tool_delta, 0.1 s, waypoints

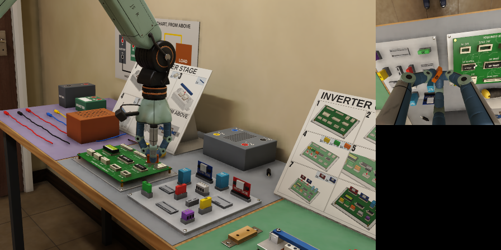R -71 357 947, 0 100 -1, -7 1 100, 3, tips 0 -13 146, 5 6 144, -6 6 145. Base. Camera 451, 1 28 96, 100 -5 0

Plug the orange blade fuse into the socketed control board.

R561563500500501557521t500525484i475482477m527482475 B499500500
